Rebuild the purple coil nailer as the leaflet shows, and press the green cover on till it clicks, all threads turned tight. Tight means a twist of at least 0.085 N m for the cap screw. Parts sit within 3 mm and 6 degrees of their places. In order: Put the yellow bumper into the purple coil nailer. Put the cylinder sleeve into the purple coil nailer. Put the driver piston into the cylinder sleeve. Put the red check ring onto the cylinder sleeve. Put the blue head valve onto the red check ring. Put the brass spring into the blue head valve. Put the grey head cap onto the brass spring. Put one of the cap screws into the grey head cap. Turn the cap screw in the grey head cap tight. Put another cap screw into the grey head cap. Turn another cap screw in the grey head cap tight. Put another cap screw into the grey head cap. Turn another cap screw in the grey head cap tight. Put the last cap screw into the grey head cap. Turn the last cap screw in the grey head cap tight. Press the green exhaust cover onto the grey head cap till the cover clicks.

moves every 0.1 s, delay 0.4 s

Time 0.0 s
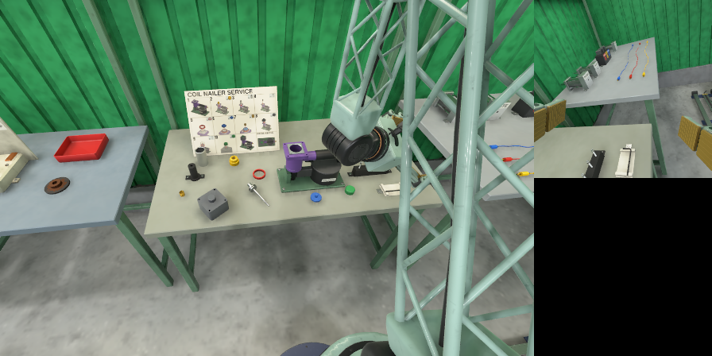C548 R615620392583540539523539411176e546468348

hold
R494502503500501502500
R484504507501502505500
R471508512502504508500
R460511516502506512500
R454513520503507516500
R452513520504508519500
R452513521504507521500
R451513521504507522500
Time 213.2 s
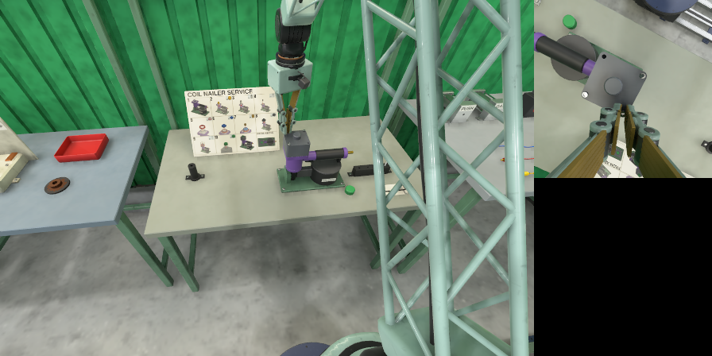C547 R518634442501600500407500463007e532474353

R500501501500541500500
R501501501500540501500
R501500500501540500500
R500500500501541500500
R500500500500541500500
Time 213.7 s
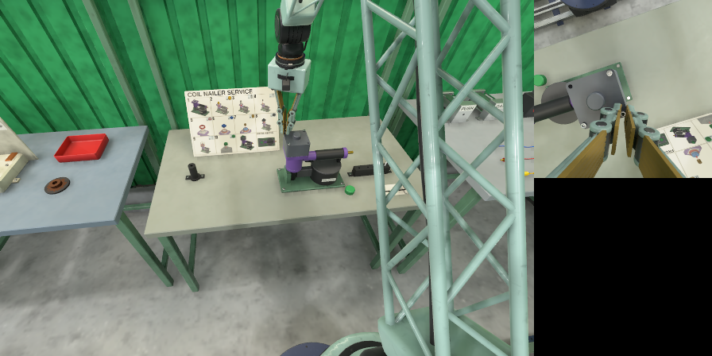C547 R518634442501600500408501540007e532474353

R500500501500541500500
R501500500500541500500
R501500500500541500500
R501500500501541500500
R500500500500541500500
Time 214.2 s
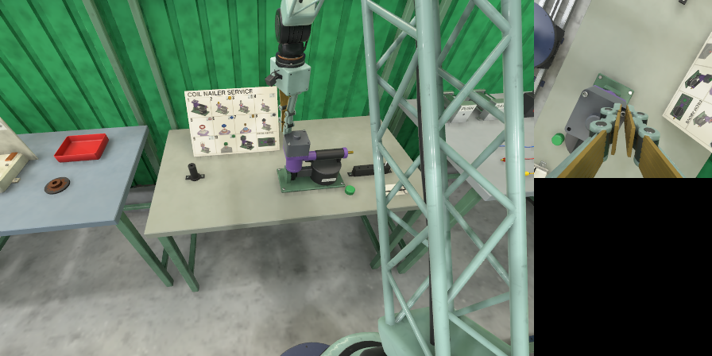C548 R518634442500600500470500595007e532474353

R500500500500541500500
R501500500500541500500
R501500500500536500500
R501500500500520500500
R500500500500506500500
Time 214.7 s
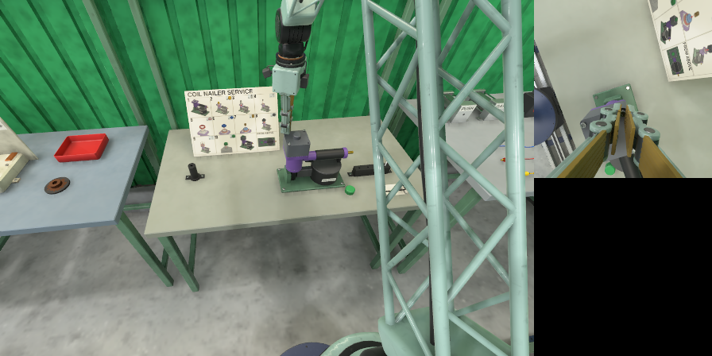C547 R518634442500600500539500592007e532473353

hold
hold
R500500500500500500510
hold
hold
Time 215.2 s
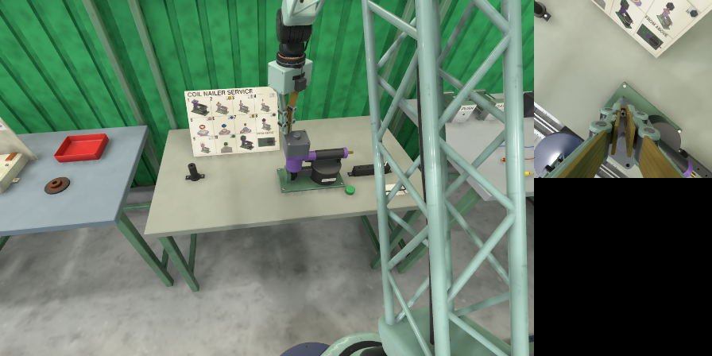C548 R518634442500600500578500562007e533474353

hold
R500501500500494500500
R500500500500479500500
R500500500500465500500
R500500500500460500500
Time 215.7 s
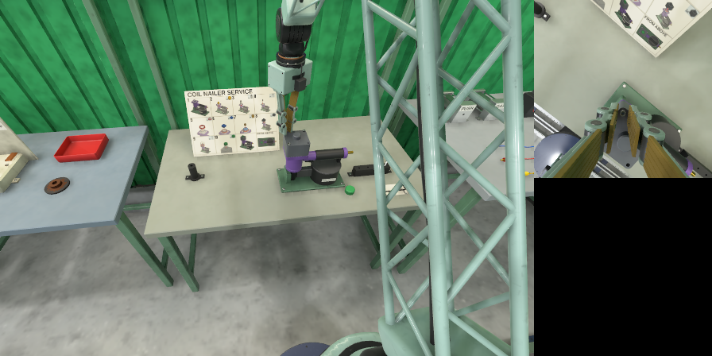C548 R518634442500600500578500562018e533474353

R500500500500460500500
R500500500500460500500
R500500500500459500500
R500500500500459500500
R500500500500460500500
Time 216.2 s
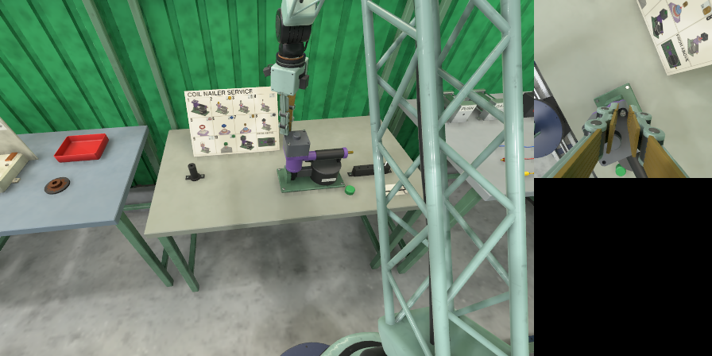C548 R518634442500600500529500596018e532474353

R500500500500460500500
R500500500500459500500
R500500500500459500500
R500500500500460500500
R500500500500460500500
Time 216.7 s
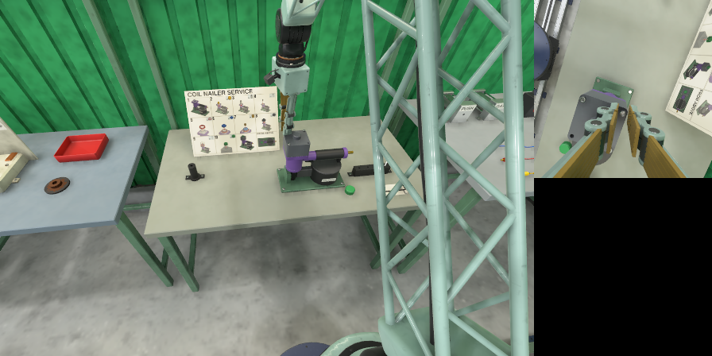C548 R518634442500600500454500589018e532474353

R500500500500460500500
R500500500500460500500
R500500500500459500500
R500500500500459500500
R500500500500459500500
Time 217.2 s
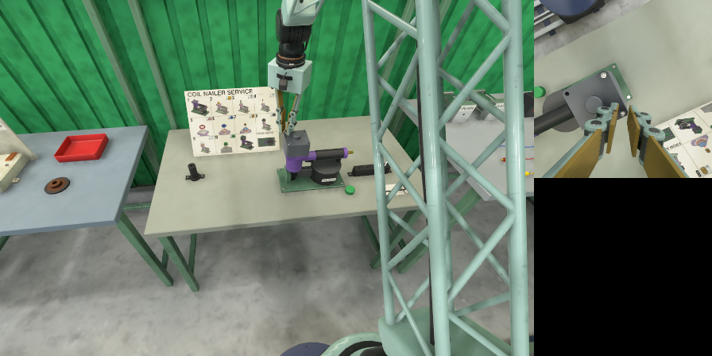C548 R518634442500600500405500532018e533473353

R500500500500460499500
R500500500500460499500
R500500500500460500500
R501500500500460500500
R500500500500459500500
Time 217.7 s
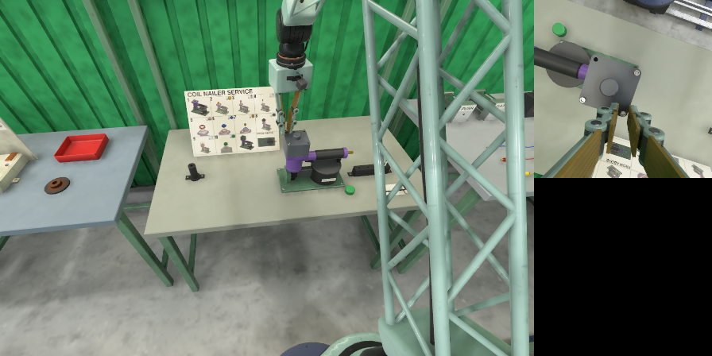C548 R518634442500600500410500456018e532473353

R500500500500459500500
R500500500500460500500
R500500500500460500500
R500500500500459500500
R500500500500459500500
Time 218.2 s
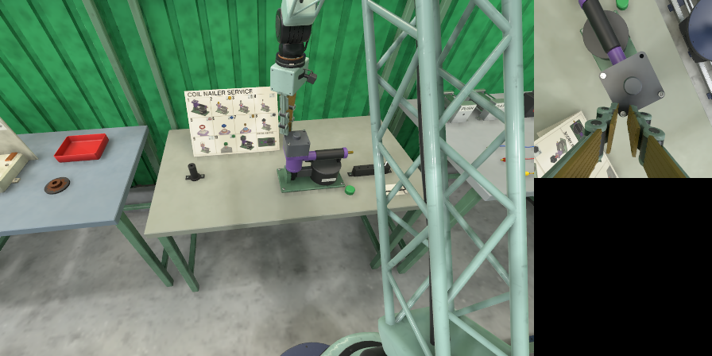C548 R518634442500600500467500406018e532473353

R500500500500460500500
R500500500500460500500
R500500500500459500500
R500500500500460500500
R500500500500460499500
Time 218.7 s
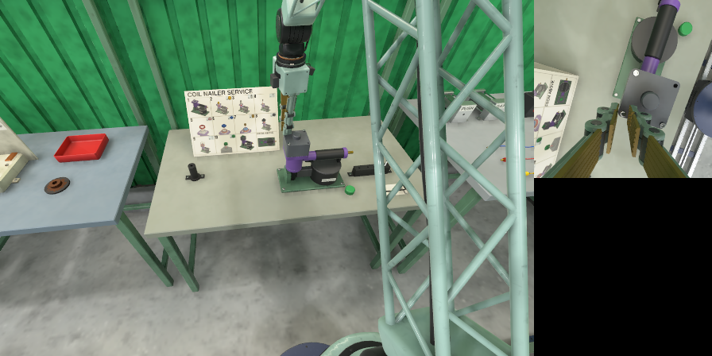C548 R518634442500600500535500406018e533473353

R500500500500467499500
R500500500500483500500
hold
hold
R500500500500501500482
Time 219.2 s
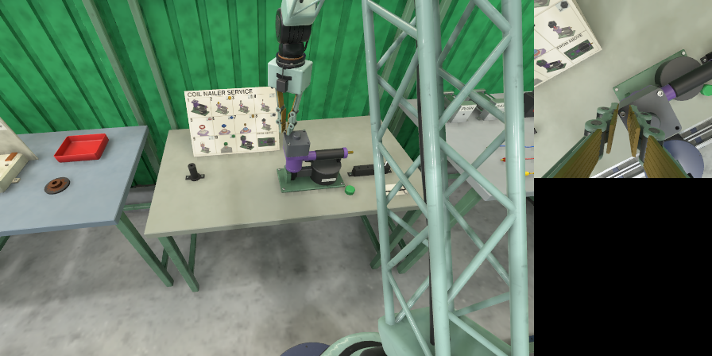C548 R518634442500600500590500456018e532473353

hold
hold
hold
hold
hold
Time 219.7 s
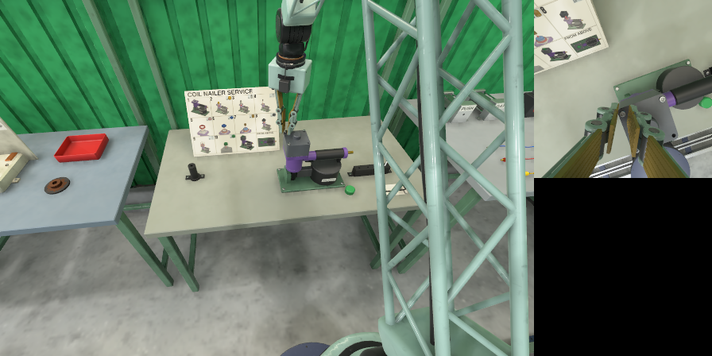C548 R518634442500600500593500464008e532473353

R500500500500508500500
R500500500500524500500
R500500500500536500500
R500500500500540500500
R500500500500540500500
R500500500500540500500
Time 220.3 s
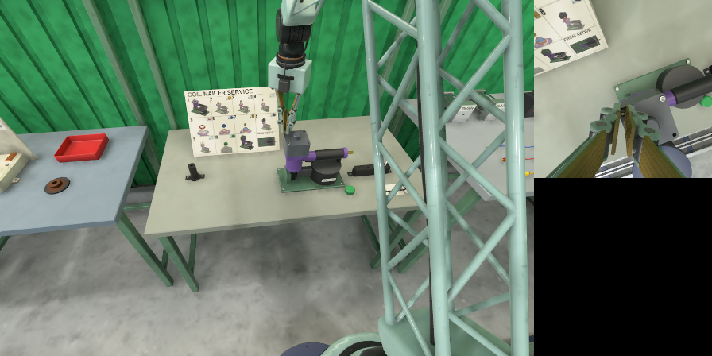C548 R518634442500600500591500459007e532473353

R500500500500541500500
R500500500500541500500
R500500500500540500500
R500500500500540500500
R500500500500541500500
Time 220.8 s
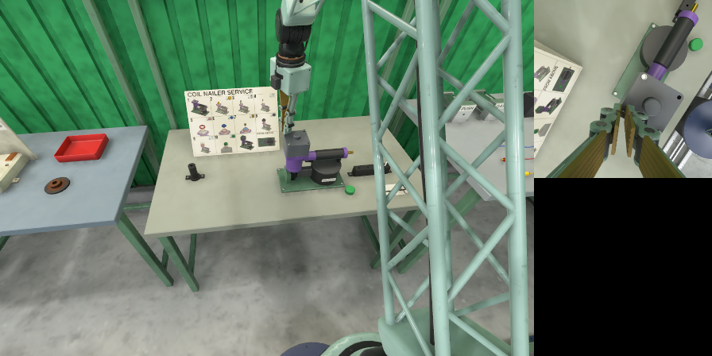C548 R518634442500600500533500406007e532474353

R500500500500541500500
R500500500501540500500
R500500500501540500500
R500500501500540500500
R500500501500541501500
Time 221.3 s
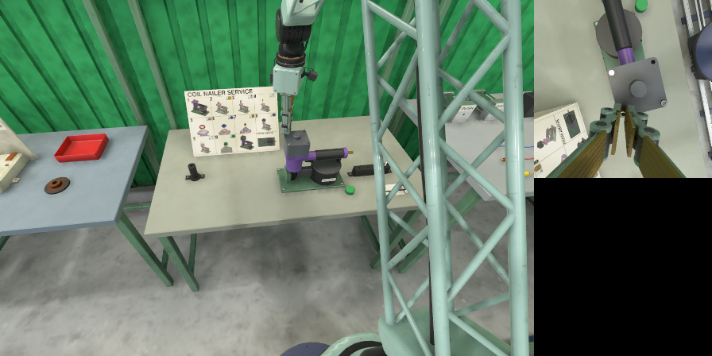C548 R518634442500600500458500409007e532474353

R500500501500541500500
R500500501501540500500
R500500501500540500500
R500500501500541500500
R500500501500541500500
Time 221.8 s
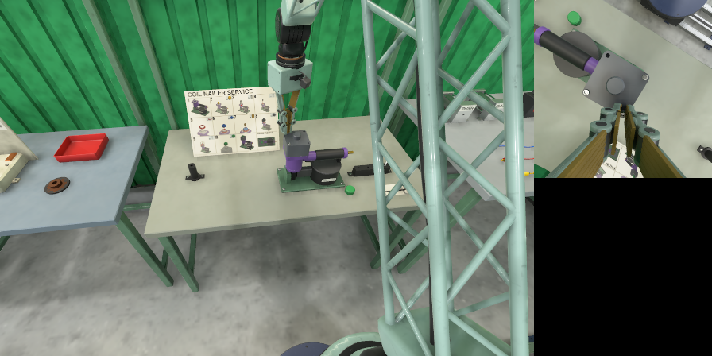C548 R518634442500600500406500465007e532474353

R500500501501540500500
R501500501501540500500
R501500501501540500500
R501500501500541500500
R500500501500541500500
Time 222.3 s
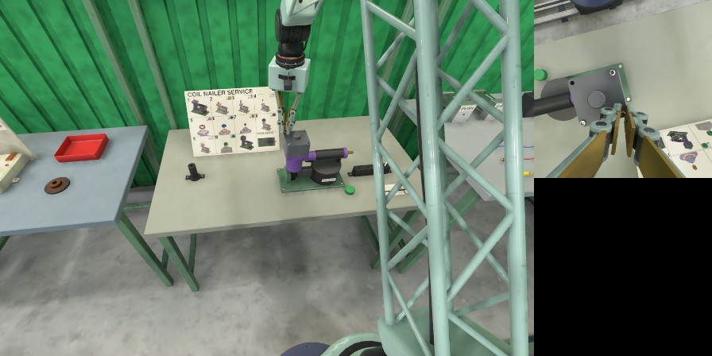C548 R518634442500600500408501540007e532474353

R501500500501541500500
R501500500501540500500
R501500500500540500500
R501500500499540500500
R501500500500541500500
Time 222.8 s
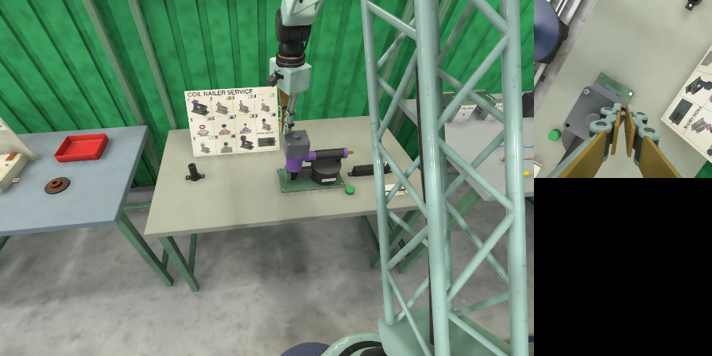C548 R518634442500600499456501590007e532474353

R501500500501541500500
R501500500500540500500
R501500500500540500500
R501500500500530500500
R501500500500513499500
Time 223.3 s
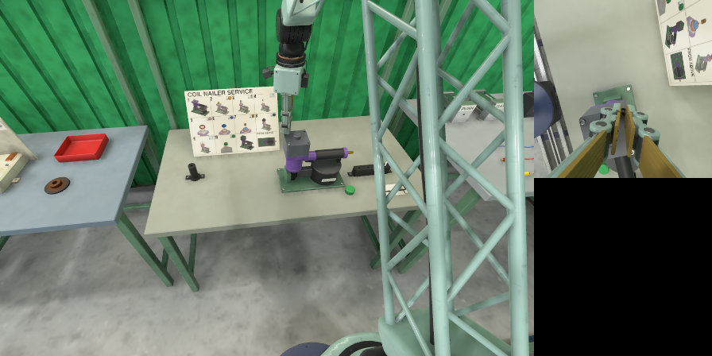C548 R518634442500600500531500595007e533474353

hold
R500500500500500500500
hold
R501500500500500500510
hold
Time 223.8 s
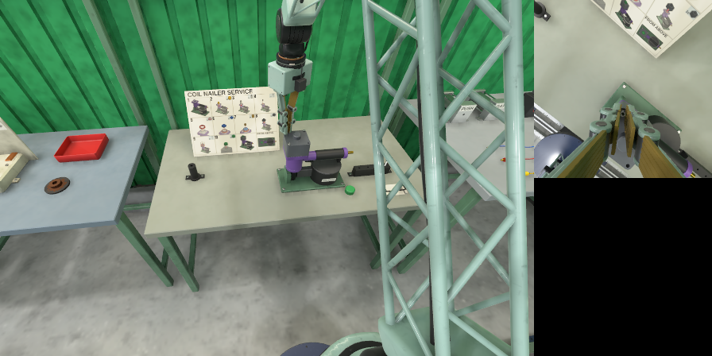C548 R518634442500600500578500563007e532474353

hold
hold
R499501500500499500500
R499500500500489500500
R500500500500473500500
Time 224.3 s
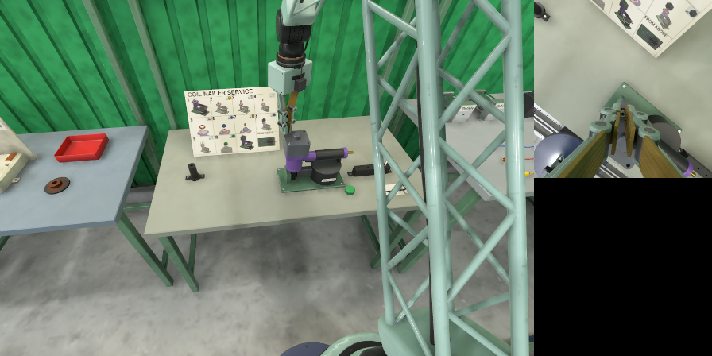C548 R518634442500600500578500562017e533474353

R500500500500462500500
R500500500500459500500
R500500500500459500500
R500500500500459500500
R500500500500460500500
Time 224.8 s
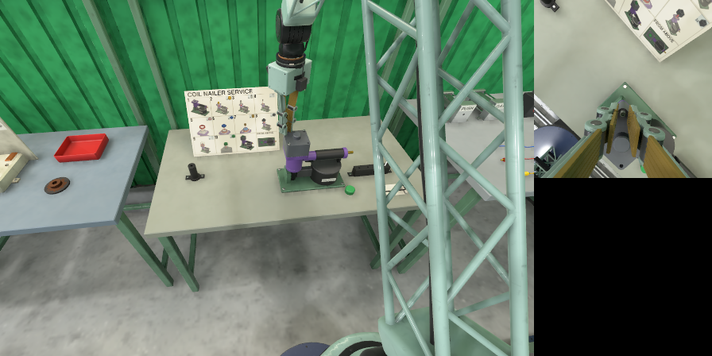C548 R518635442500600500565500576018e533474353

R500500500500459500500
R500500500500459500500
R500500500500460500500
R500500500500460500500
R500500500500460499500
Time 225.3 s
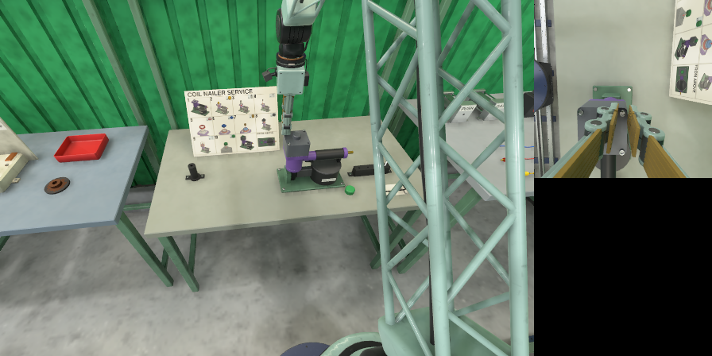C548 R518635442500600500485500599018e533474353

R500500500500460499500
R500500500500460500500
R501500500500460500500
R500500500500460500500
R500500500499459500500
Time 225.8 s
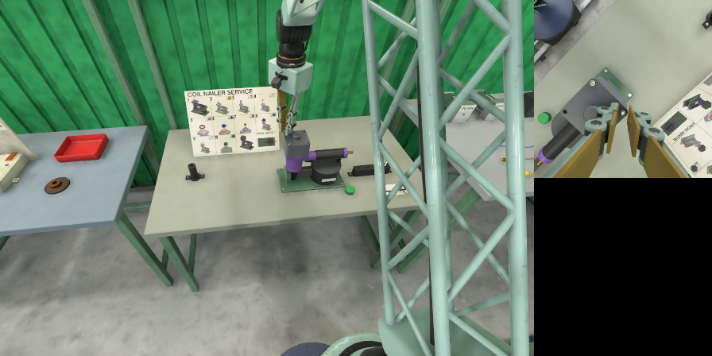C548 R518635442500600500420500560018e532474353

R500500500499459500500
R500500500500460500500
R500500499500460500500
R500500500500460500500
R500501500500459500500
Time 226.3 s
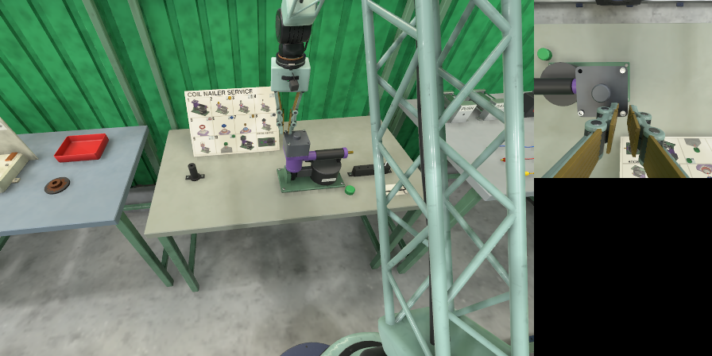C548 R518634442500600500400500494018e532474353

R500500500500459500500
R500500500500460500500
R500500500500460500500
R500500500500460500500
R500500500500459500500
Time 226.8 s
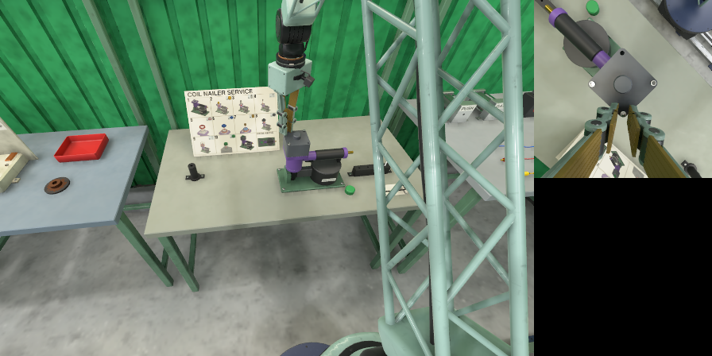C548 R518635442500600500433500426018e532474353

R500500500500459500500
R500500500500460500500
R500500500500460500500
R500500500500459500500
R500500500500459500500
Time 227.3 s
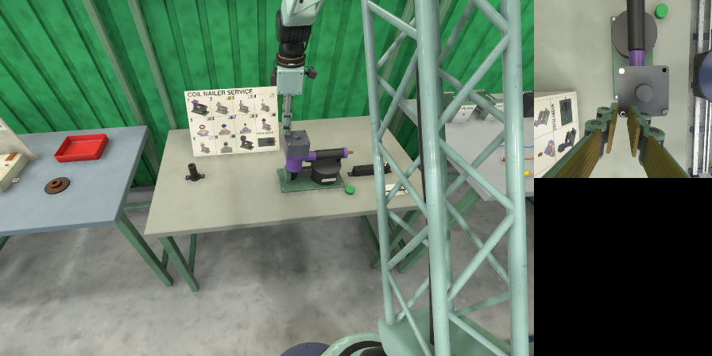C548 R518635442500600500511500401018e532474353

R500500500500460500500
R500500500500461500500
R500500500500473500500
hold
hold
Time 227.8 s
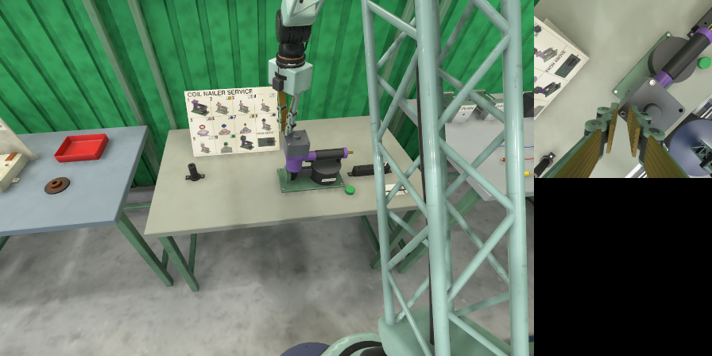C548 R518635442500600500577500437018e532474353

R500500500500501500482
R500500500500500500500
hold
hold
hold
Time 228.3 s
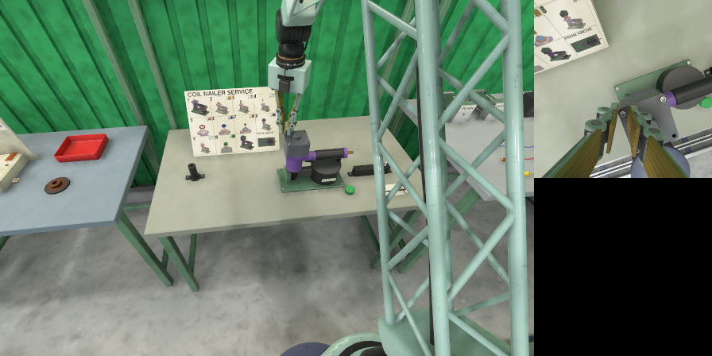C548 R518635442500600500593500464018e532474353

hold
R500500500500501500500
R500500500500514500500
R500500500500530500500
R500500500500539500500
R500500500500541500500
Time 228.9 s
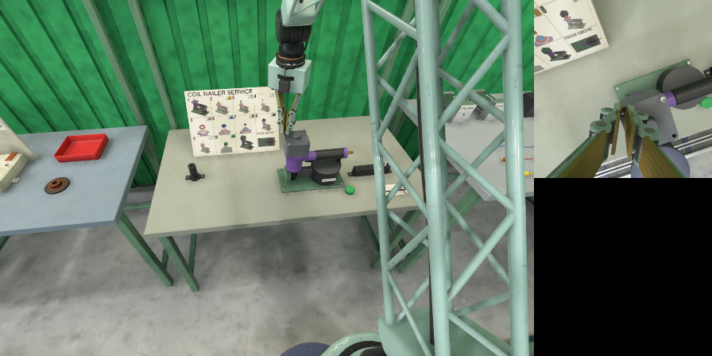C548 R518635442500600500593500464008e532474353

R500500500500540500500
R500500500500540500500
R500500500500541500500
R500500500500540500500
R500500500500540500500
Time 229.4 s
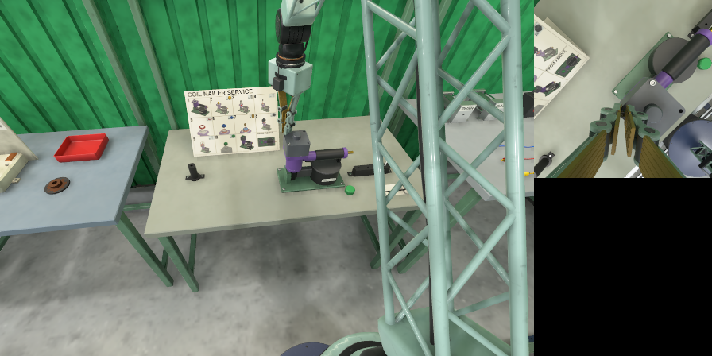C548 R518635442500600500561500421008e532474353

R500500500500541500500
R500500500500541500500
R500500500500540500500
R500500500500540500500
R500500500500540500500
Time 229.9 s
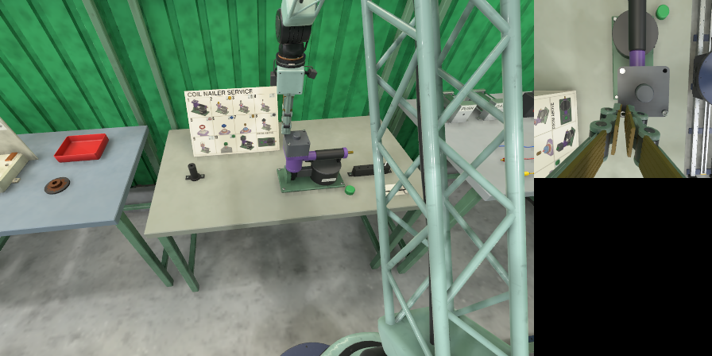C548 R518635442500600500489500401007e532474353

R500500500500541500500
R500500500500541500500
R500500500500540500500
R500500500500540500500
R500500500500541500500
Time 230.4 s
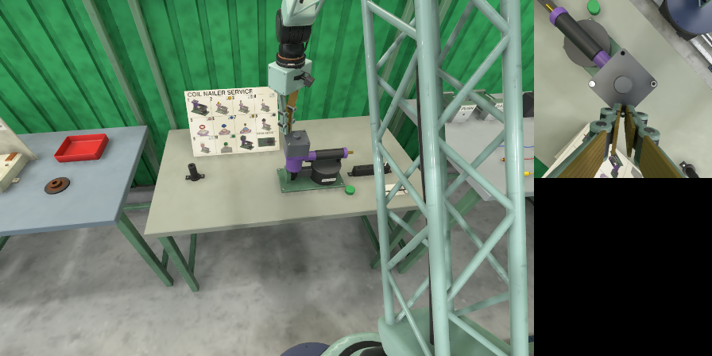C548 R518635442500600500418500443007e532474353

R500500500500540500500
R500500500500540500500
R500500500500541500500
R500500500500541500500
R500500500500540500500
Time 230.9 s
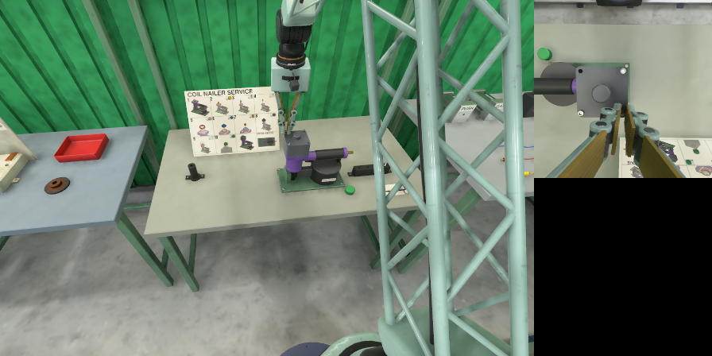C548 R518635442500600500401500517007e533474353

R500500500500540500500
R500500500500540499500
R500500500500540499500
R500500500500541500500
R501500500501541501500
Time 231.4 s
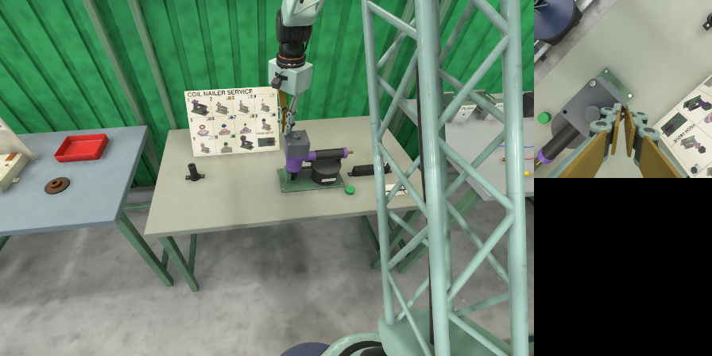C548 R518635442500600500441500581007e533474353

R501500500501541500500
R500500500500540500500
R500500500500540500500
R500500500500540500500
R500500500500538500500
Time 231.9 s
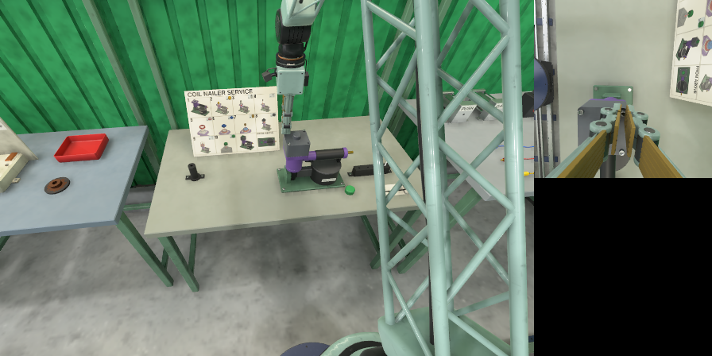C548 R518635442500600500515500599007e532474353

R500500500500524500500
hold
hold
hold
R501500500500500500510
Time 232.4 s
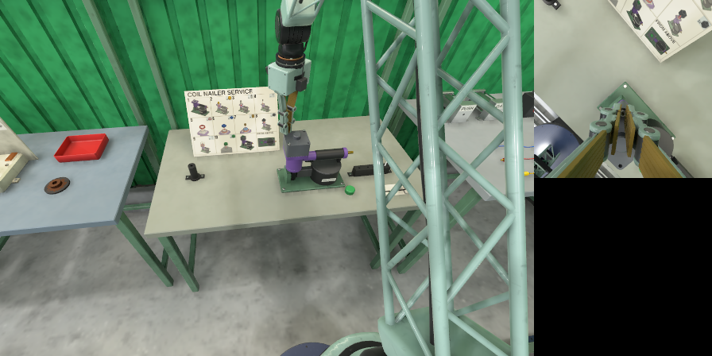C548 R518635442500600500576500565007e532474353

hold
hold
hold
R499501500500491500500
R499500500500474500500
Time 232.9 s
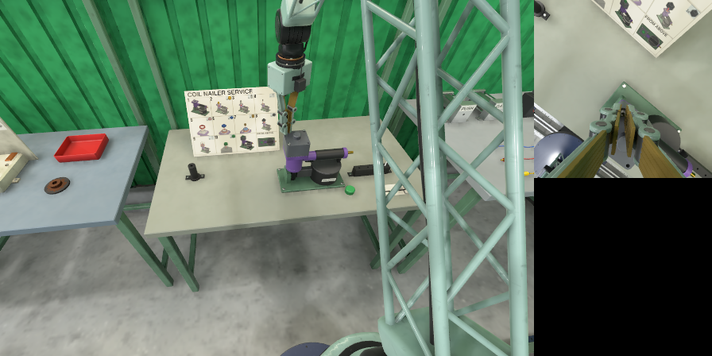C548 R518635442500600500578500563012e532474353

R500500500500463500500
R500500500500459500500
R500500500500459500500
R500500500500460500500
R500500500500460500500
